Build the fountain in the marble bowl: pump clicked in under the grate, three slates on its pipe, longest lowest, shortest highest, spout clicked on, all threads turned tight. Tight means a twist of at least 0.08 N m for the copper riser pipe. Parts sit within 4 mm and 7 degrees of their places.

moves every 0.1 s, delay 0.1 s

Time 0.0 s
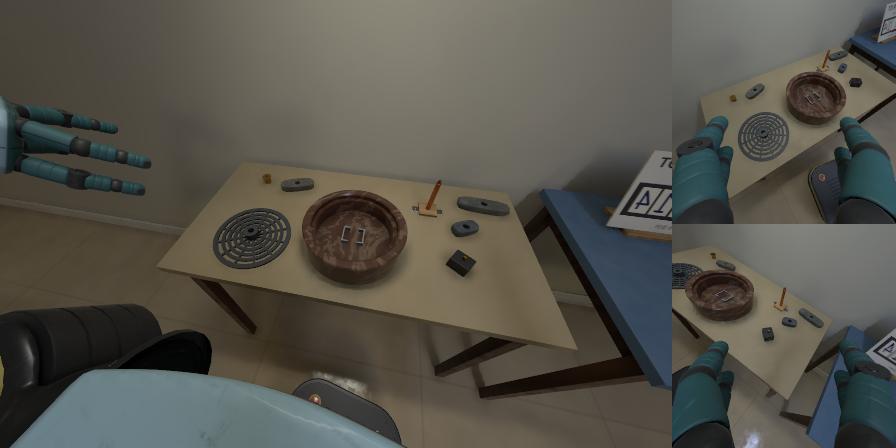C548 R612552273482561577590479538112t519434631i519566631m481566631r481434631e610577182 L423543318552564557574500433112t519566631i519434631m481434631r481566631e378568243 E522549

hold
B502505499
B508516495
B514530490
B519540487
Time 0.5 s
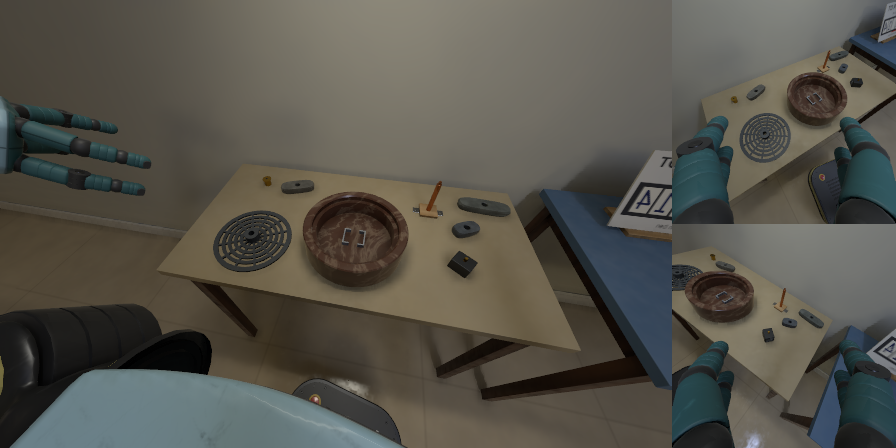C548 R611552273482560578590479538112t519434631i519566631m481566631r481434631e608577184 L422542319551564557574501433112t519566631i519434631m481434631r481566631e376568245 E522549

B522545486
B521543486
B517534488
B510521493
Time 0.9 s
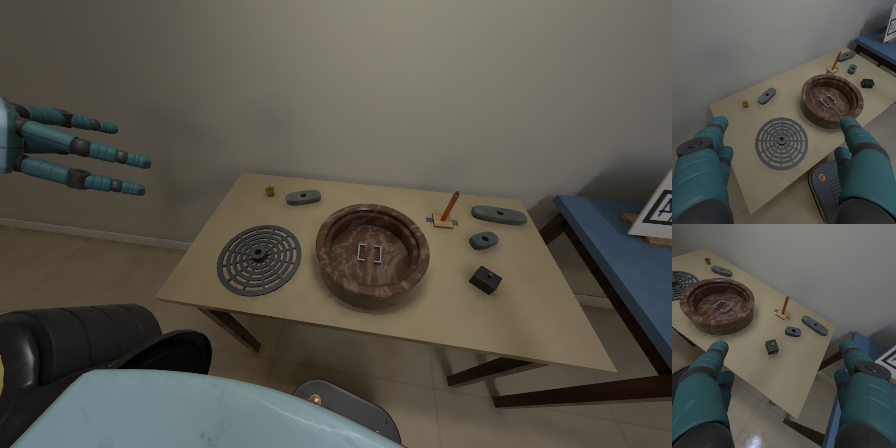C549 R612551272482561577590478538112t519434631i519566631m481566631r481434631e611576181 L423544318552564556574500433112t519566631i519434631m481434631r481566631e380568242 E522549

hold
hold
R502500496 L502498496
hold
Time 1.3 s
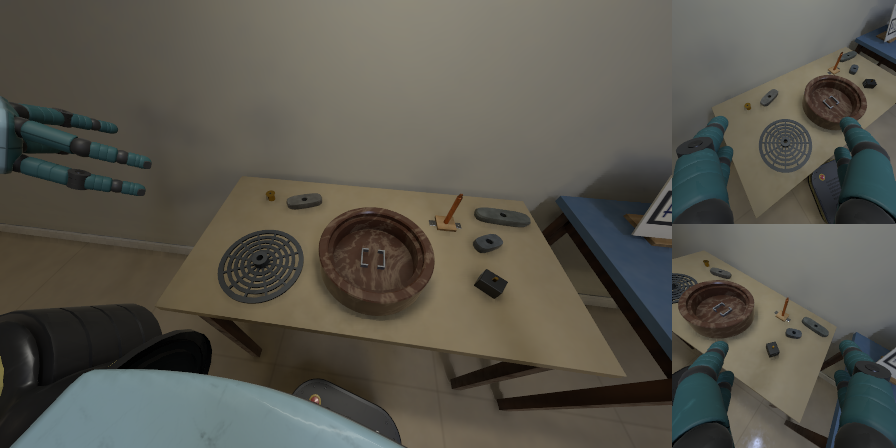C548 R612552273482561577590479538112t519434631i519566631m481566631r481434631e609577183 L423542318551564557574501432112t519566631i519434631m481434631r481566631e378568244 E522549

hold
hold
hold
hold
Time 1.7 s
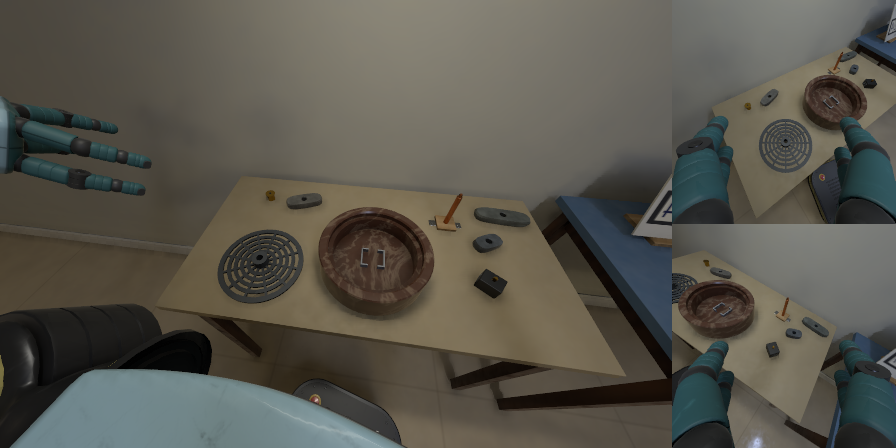C548 R612552273482561577590479538112t519434631i519566631m481566631r481434631e610576182 L423543318552564557574500433112t519566631i519434631m481434631r481566631e378568243 E522549

hold
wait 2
E495502
E476511
E453523
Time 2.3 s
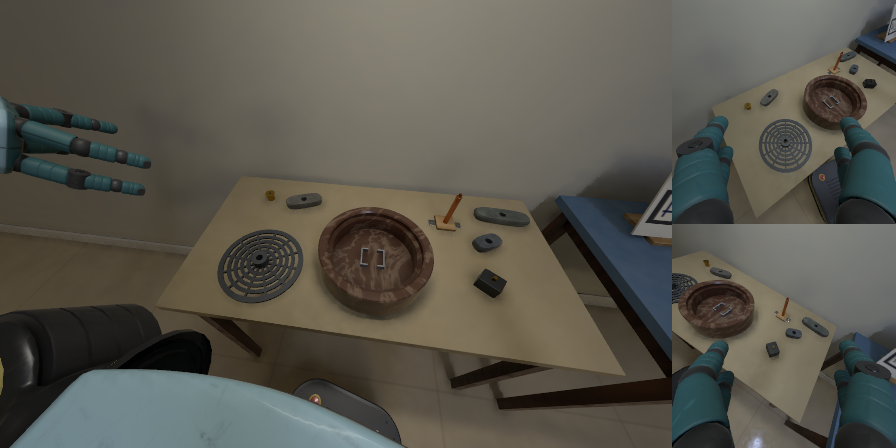C549 R611552274481561577590479539112t519434631i519566631m481566631r481434631e611576184 L422543318551564557575500433112t519566631i519434631m481434631r481566631e378568242 E521549

E440529
E450524
hold
hold
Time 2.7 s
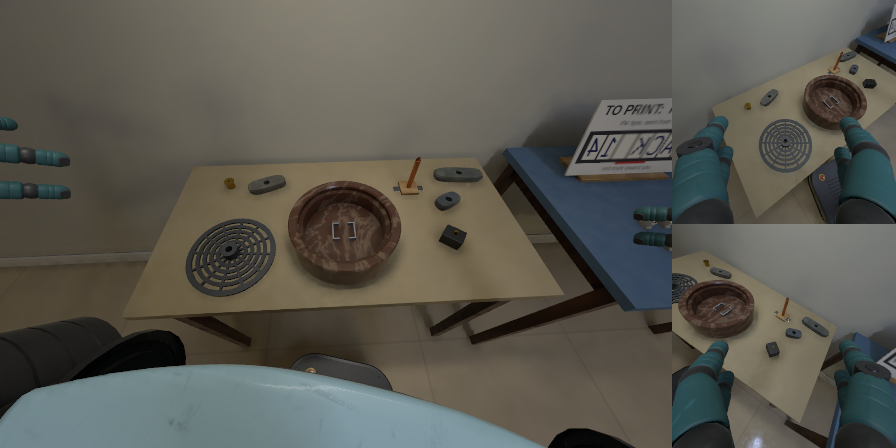C555 R599550300465561571579479558112t519434631i519566631m481566631r481434631e618574211 L404541300537564567587500451112t519566631i519434631m481434631r481566631e378566217 E509555

hold
hold
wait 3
R500500500
R500503502499501502500
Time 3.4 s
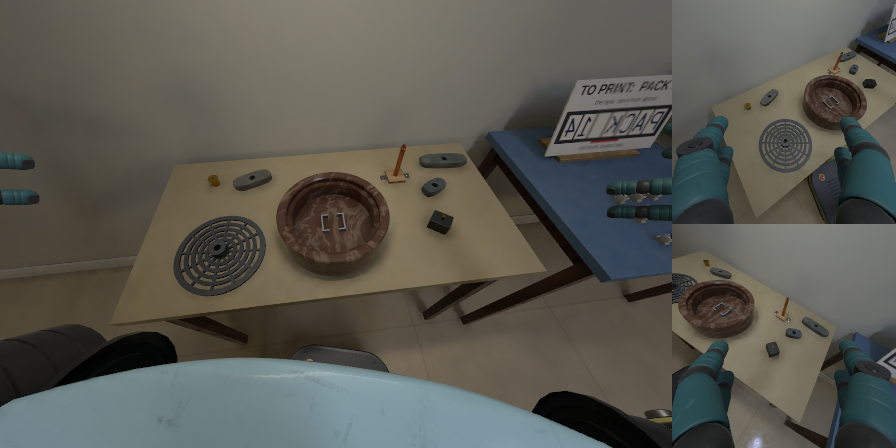C555 R597549303463561570577479560112t519434631i519566631m481566631r481434631e618574215 L403541298535564568589500454112t519566631i519434631m481434631r481566631e379565214 E507556

R501507506497503504500e500503504
R502513510494506507500e499506507
R501520515491508509500e499508511
R500526519488510512500e498511514
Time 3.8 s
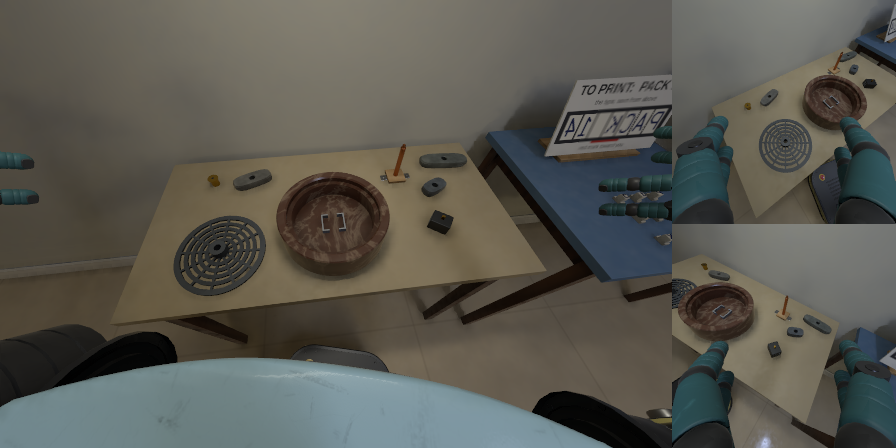C555 R598553306462562568582488556112t519434631i519566631m481566631r481434631e618576217 L403541298535564568589500454112t519566631i519434631m481434631r481566631e379565214 E507556

R498532524486513514500e498511517
R495538528484515515500e497512521
R490544531481516515500e497513524
R485548533479517515500e496513528
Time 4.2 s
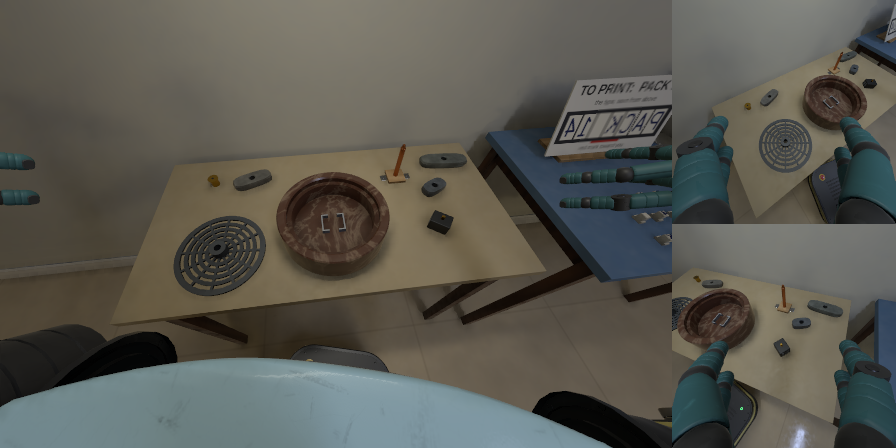C555 R596568316461569561590515540112t519434631i519566631m481566631r481434631e618579223 L403540298535564568589500454112t519566631i519434631m481434631r481566631e379565214 E507556

R479551534478518513500e495512531
R474554534477519511500e494510533
R470555532477520508500e492509536
R467555530477521504500
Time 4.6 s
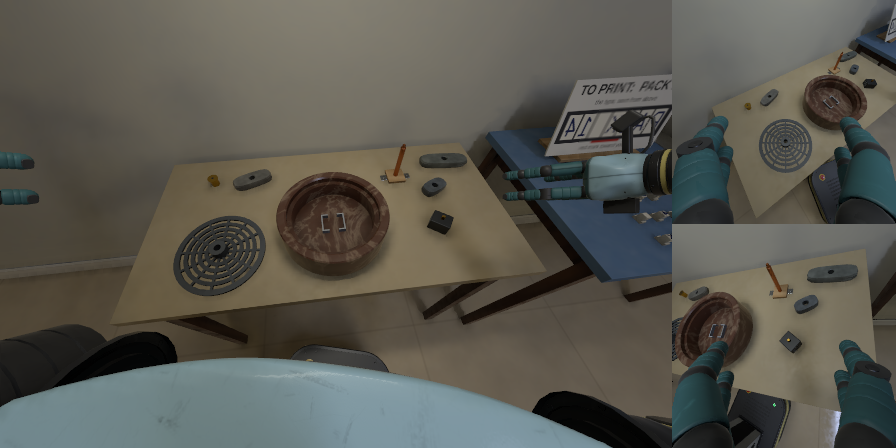C555 R589584326463578550593533517112t519434631i519566631m481566631r481434631e616582234 L403540298535564568589500454112t519566631i519434631m481434631r481566631e379565214 E507556

R465553527479521500500
R466552524481520496500e492499537
R468549520484520493500e492495535
R473545516486520490500e493492533
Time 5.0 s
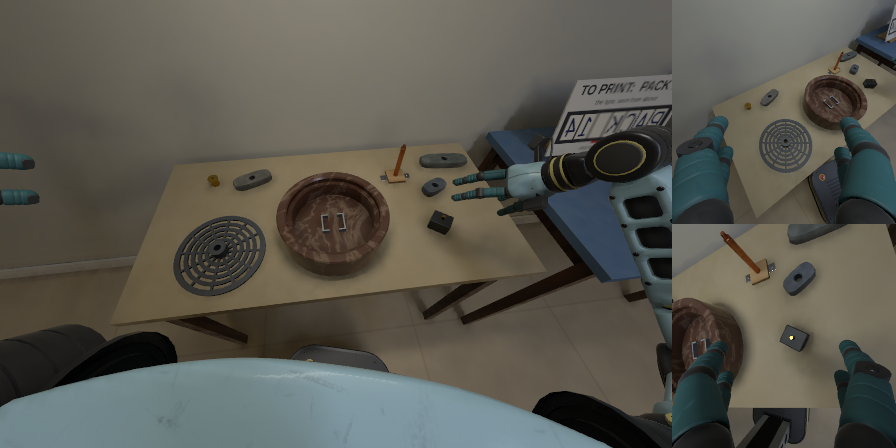C556 R578602334475589537594532487112t519434631i519566631m481566631r481434631e613583247 L403541298535564568589500454112t519566631i519434631m481434631r481566631e379565214 E507556

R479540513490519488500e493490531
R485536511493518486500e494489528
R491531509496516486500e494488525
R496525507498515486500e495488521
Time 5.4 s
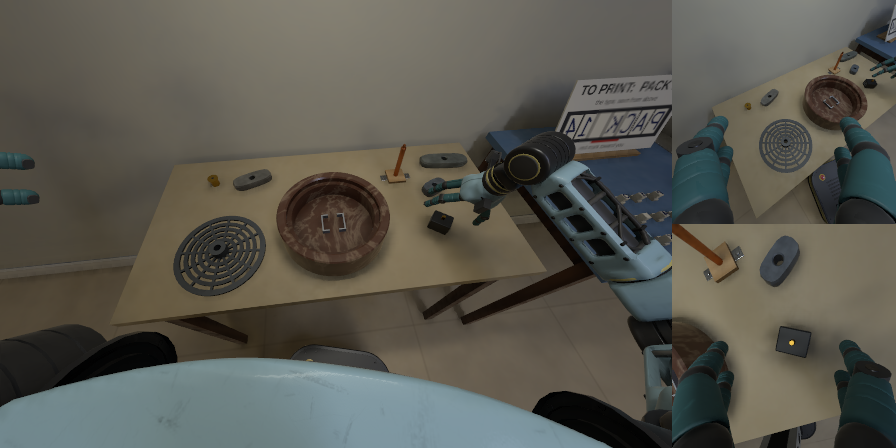C556 R572616339499595530592513462112t519434631i519566631m481566631r481434631e611580257 L403541298535564568589500454112t519566631i519434631m481434631r481566631e379565214 E507556

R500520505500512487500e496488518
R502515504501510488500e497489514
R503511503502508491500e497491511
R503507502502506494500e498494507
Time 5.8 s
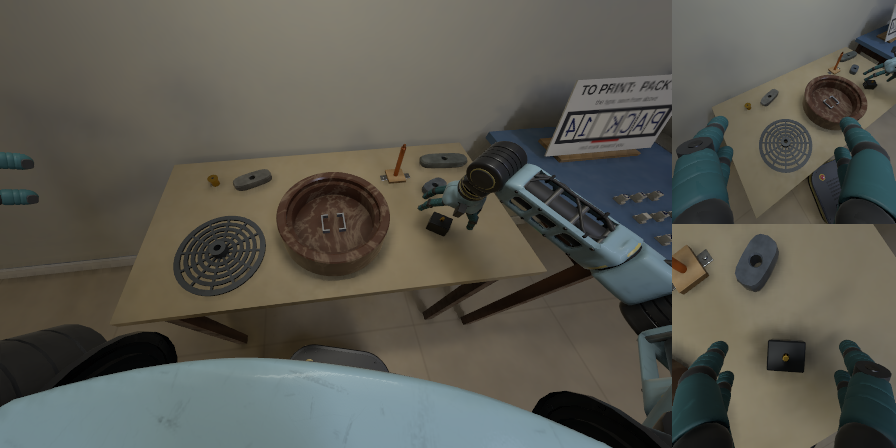C556 R573621341513595529588502452112t519434631i519566631m481566631r481434631e610576262 L403541298535564568589500454112t519566631i519434631m481434631r481566631e379565213 E507556

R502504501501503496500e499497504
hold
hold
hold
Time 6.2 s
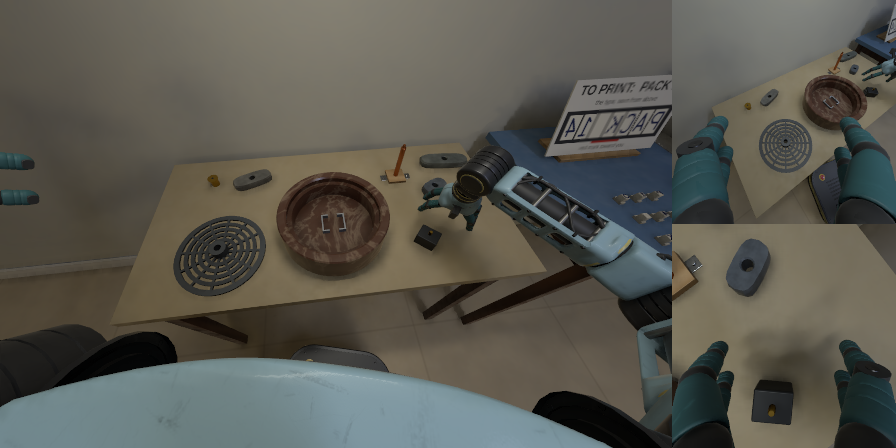C556 R573623341518594530586500450112t519434631i519566631m481566631r481434631e609575264 L403541298535564568589500454112t519566631i519434631m481434631r481566631e379565213 E507556

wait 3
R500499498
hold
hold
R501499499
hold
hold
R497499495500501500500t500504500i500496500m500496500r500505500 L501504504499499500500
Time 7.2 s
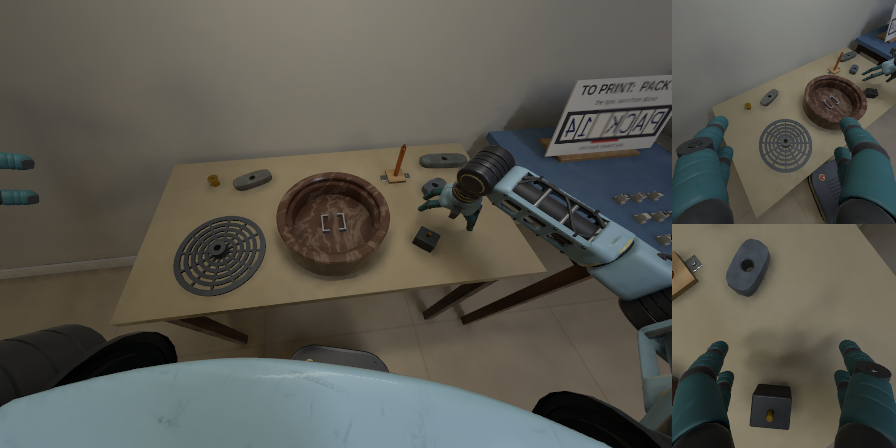C556 R573622341518594530586500450112t519434631i519566631m481566631r481434631e610575263 L403541298535564568589500454112t519566631i519434631m481434631r481566631e379565214 E507556

R492498490500502501500t500512500i500488500m500488500r500512500 L502509512498498501500
R482497481500504501500t500512500r500512500 L503519525496495502500
R475496473499505501500t500511500i500489500m500489500r500511500 L505528537494493503500
R471497470499506501500t500509500i500490500m500490500r500510500e492516499 L507536545493490503500
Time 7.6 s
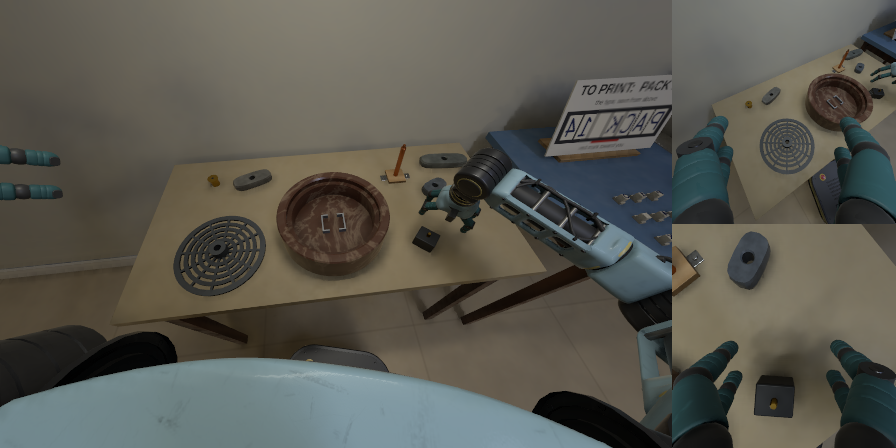C555 R567621335518594529584500446088t519449631i519553631m481553632r481448631e609576263 L404548308530569566591499459112t519566631i519434631m481434631r481566631e378562215 E507556

R473499471499505501500t500508501i500487501m500487501r500513501e485529497 L509540550492489504500
R479501477499504501500t500503500i500497500m500497500r500503500e483533495 L511543551492488504500
R487503484499503500500t500505500i500493500m500493500r500507500e485528495 L514545551492488504500
R493503491t500519498i500473497m500473497r500527497e490517497 L516546550492488503500
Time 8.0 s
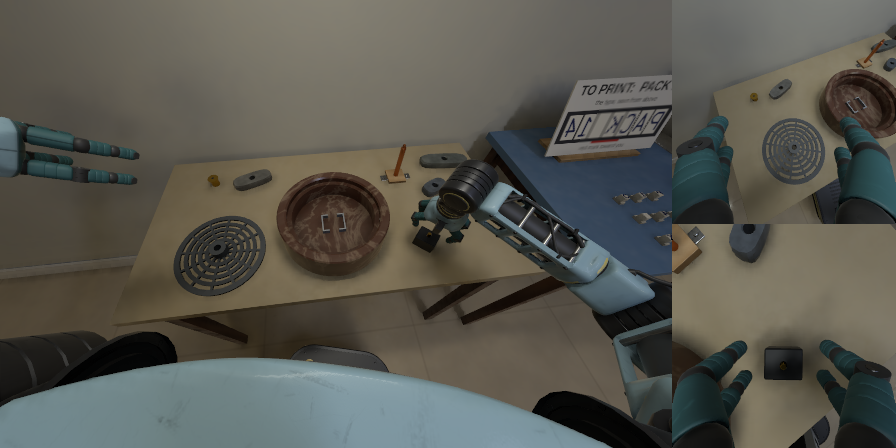C556 R561621328518594527582501443075t519454632i519545632m481545632r481455632e605585262 L406560323520576562595499470112t519566631i519434631m481434631r481566631e373554224 E507556

R497503495t500504500i500493500m500493500r500508500 L518548549491488503500
R499502497500501500500t500494499i500508499m500508499r500492499 L520549547491488503500
R500501498t500489500 L522549545491488503500
L522546539491489502500
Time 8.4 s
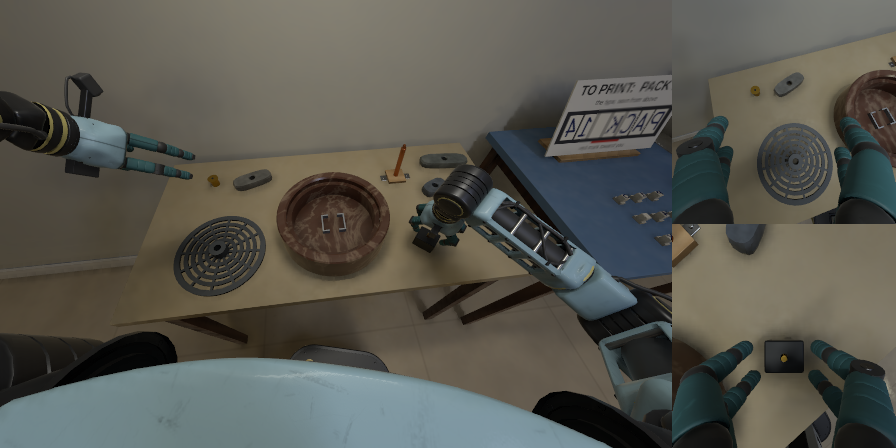C556 R560622327519594527581500441069t519456631i519542631m481542631r481459631e604587261 L412577339510583555599500483112t519566631i519434631m481434631r481566631e370549244 E507556

L521542533492490501500
Rt500499500 L516532523495492501500
L511522515497494501500
L507513507
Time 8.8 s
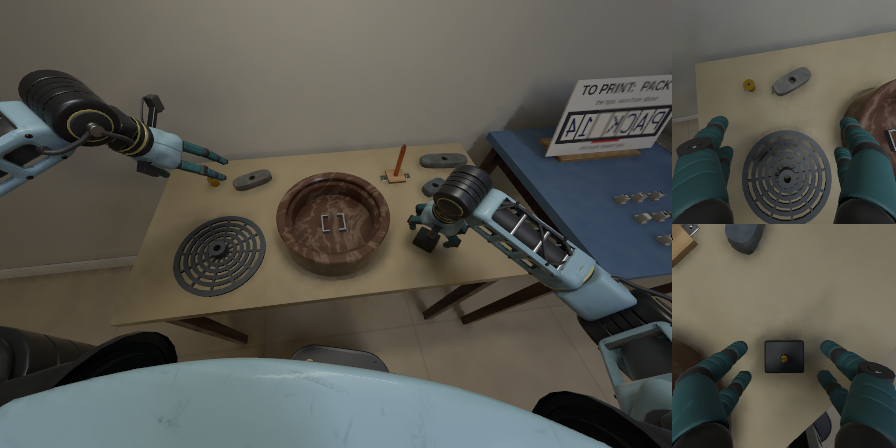C556 R560622326519594527581500441076t519454631i519546631m481546631r481455631e604587261 L418590349504587548600500493112t519566631i519434631m481434631r481566631e372549259 E507556

L503507503
L502503501
L501501500
hold
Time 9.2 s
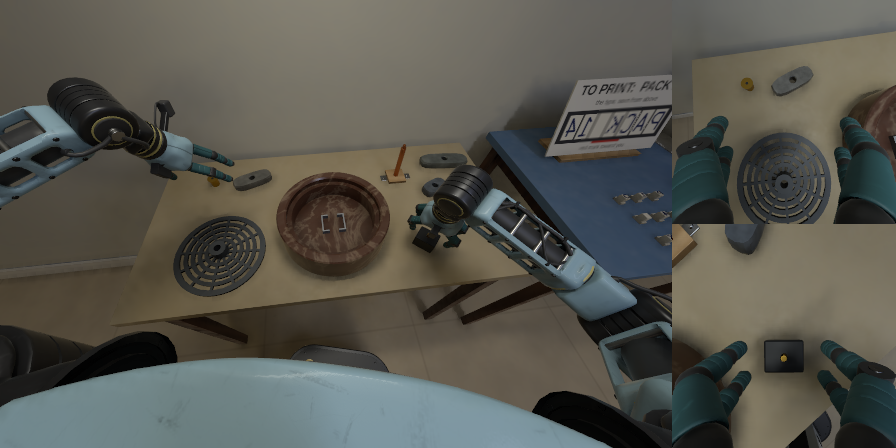C556 R560622327519594527581500441076t519454631i519546631m481546631r481455631e604587261 L419591350503587548600500494112t519566631i519434631m481434631r481566631e372550261 E507556

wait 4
L500498498
hold
hold
L501499498
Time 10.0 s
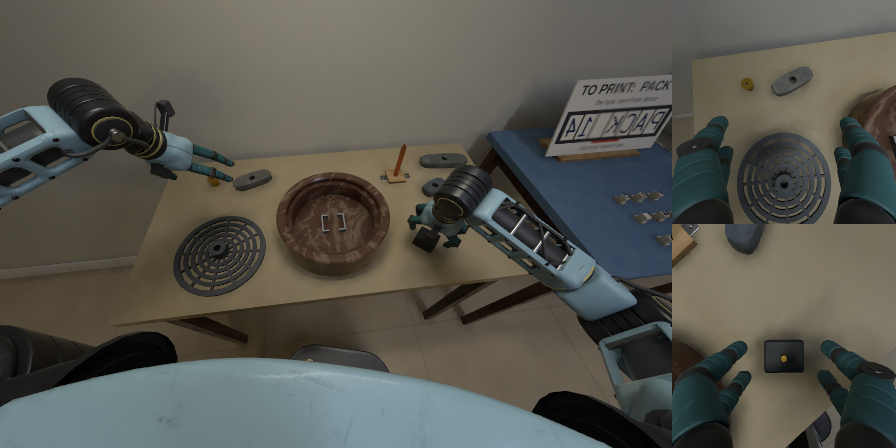C556 R560622327519594527581500441076t519454631i519546631m481546631r481455631e604587261 L419591349503587549600500494112t519566631i519434631m481434631r481566631e372550261 E507556

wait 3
R501505499
R501512500
R501520500
R500525500500500500500
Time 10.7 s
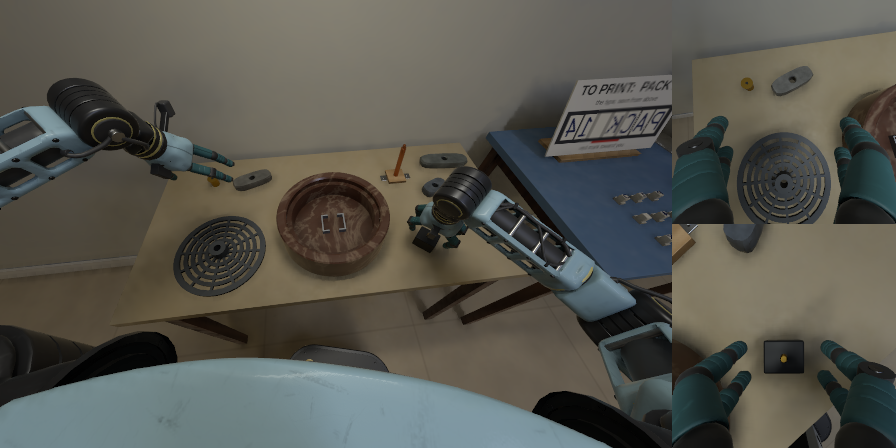C556 R560625327519594527581500441076t519454631i519546631m481546631r481454631e604588260 L419591349503587548600500494112t519566631i519434631m481434631r481566631e372550261 E507556

R500523499
R500518499t500506500i500494500m500494500r500506500
R500511499t500512500i500488500m500488500r500512500
R501506499t500512500i500488500m500488500r500512500
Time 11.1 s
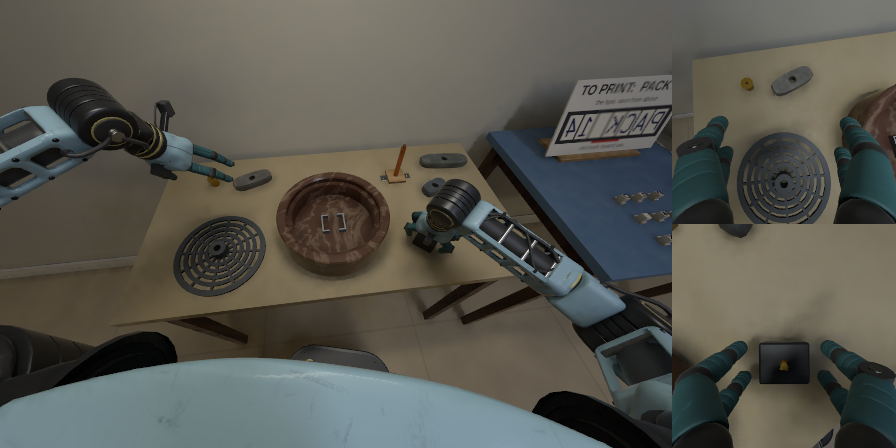C556 R560632327519595526581500441065t519460631i519541631m481541631r481459631e603590259 L419591349503587548600500494112t519566631i519434631m481434631r481566631e372550261 E507556

Rt500512500i500488500m500488500r500512500
Rt500504499i500493499m500493499r500507499
R500500499t500516496i500474494m500475494r500525494
Rt500529490i500457482m500457482r500543482
Rt500535487i500450475m500450475r500550475
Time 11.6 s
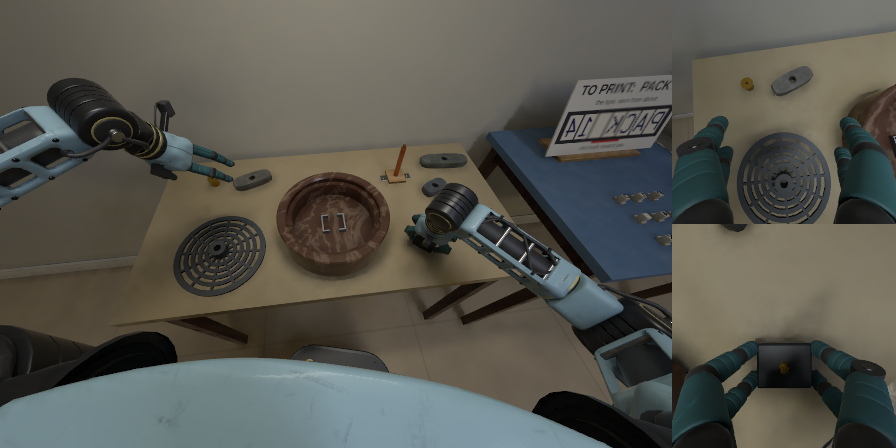C556 R560633327519595526581500441049t519468630i519533631m481533631r481468631e603590258 L419591349503587548600500494112t519566631i519434631m481434631r481566631e372550260 E507556

Rt500533487
Rr500548475
Ri500450475
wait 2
R501493499
R500485499
R496471499500498500500
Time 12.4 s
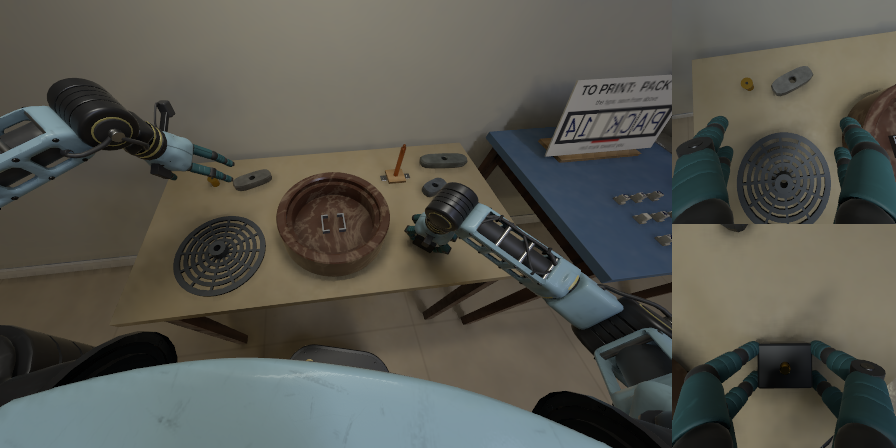C556 R560631327519595526581500441049t519469630i519533631m481533631r481468631e603590259 L419591349503587548600500494112t519566631i519434631m481434631r481566631e372550260 E507556

R489459499500496500500
R477450498500492500500e491490524
R466447498500488500500e484489531
R454450497500484500500e476491535
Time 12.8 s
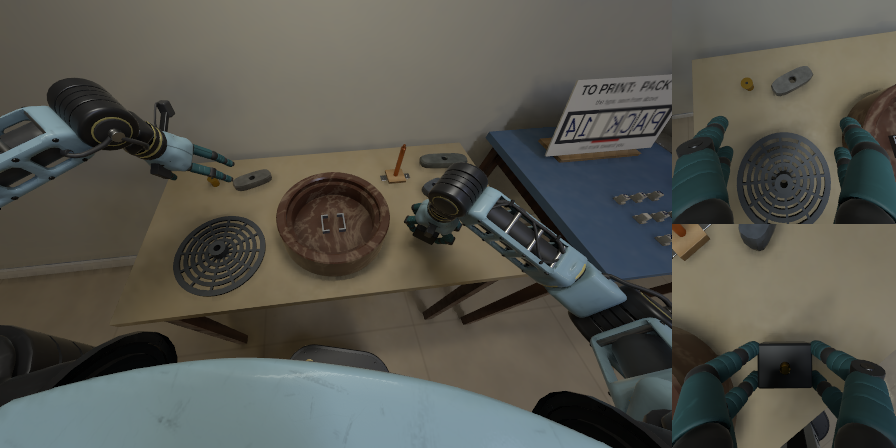C556 R553616327517594528585500448049t519469630i519533631m481533631r481468631e601587265 L419591349503587548600500494112t519566631i519434631m481434631r481566631e372550261 E507556

R446457497500481500500e469492537
R439465497500479500500e464492537
R436472496500478500500e462490536
R433481496500477500500e460491532
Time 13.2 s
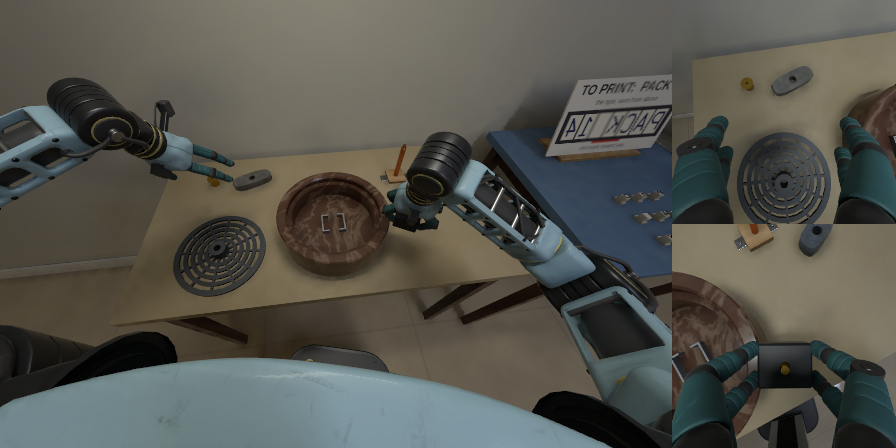C556 R534604326510594531595500469049t519469630i519533631m481533631r481468631e590584277 L419591349503587548600500494112t519566631i519434631m481434631r481566631e372550260 E507556

R432489496500476500500e458493527
R432501496500476501500e459496521
R435512496500477501500
R444526496500480501500
